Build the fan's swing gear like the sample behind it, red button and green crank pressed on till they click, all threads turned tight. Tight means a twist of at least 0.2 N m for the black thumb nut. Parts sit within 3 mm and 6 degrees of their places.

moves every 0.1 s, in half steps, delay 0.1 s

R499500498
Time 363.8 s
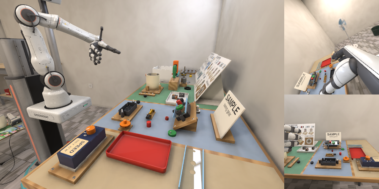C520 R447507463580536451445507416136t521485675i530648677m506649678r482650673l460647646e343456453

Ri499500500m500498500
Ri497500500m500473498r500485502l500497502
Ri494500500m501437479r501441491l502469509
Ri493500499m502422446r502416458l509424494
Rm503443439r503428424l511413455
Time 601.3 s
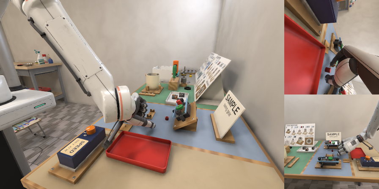C520 R502577375566564539449501586026t521534676i522600678m509562605r486557594l470556585e414454346

R497502499
R497498499
hold
Rt500502500i499496499
R497498499502500499500t500504500i499494499
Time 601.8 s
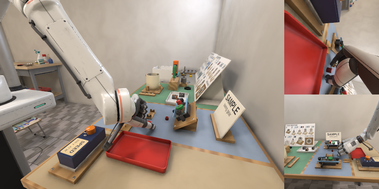C520 R502578375566564538449501586026t521534676i522600678m509562605r486557594l470556585e415455345

Ri500494500
Rt500504500
Rt500504500i500496500
Ri500495500
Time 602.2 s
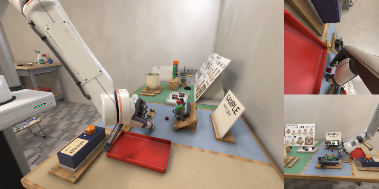C520 R502578375566564539449500586018t521538676i522594678m509562605r486557594l470556585e415455345

Rt500504500i500495500
Rt500504500i500495500
Rt500504500i500494500
Rt500504500i501494500
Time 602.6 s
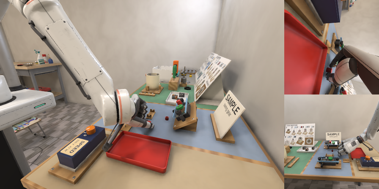C520 R502578375566564539449500586011t522543676i522588678m509562605r486557594l470556585e415455345

Rt500504500i501494500
Rt500504500i501494500
Rt500502499i500496498m500500499r500500499
Rt500504499i500495498m500500495r500500496l501500496
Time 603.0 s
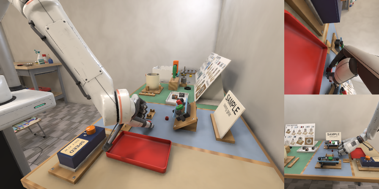C520 R502578375566564539449500586006t522545677i523584679m509562605r486557594l470556585e415455345

hold
Rt501508499i501494499m500500495r500500496
Rm500500496r500500496l500501496
Rm500500496r500500496
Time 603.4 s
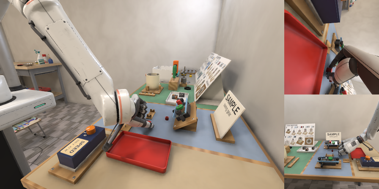C520 R502578375566564539449500586006t521546677i522583679m509563600r486557589l470556581e415455345

Ri501493498m500500496r499501496l500501497
R498496501
R500482500m500500497r499502498l500501498
R500468500
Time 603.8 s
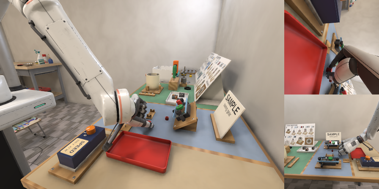C520 R502578375566564539449500586006t522546677i522583679m509563596r486557585l469557577e415455345

R497460499
R497462499
R497468499
R495474504
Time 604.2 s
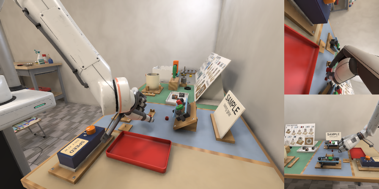C520 R502570375567564539449501586006t522546677i522583679m509563594r486559584l469558576e412451346

R486474518500498500500
R476472532500494500500
R462472554500492500500
R452476570500490500500
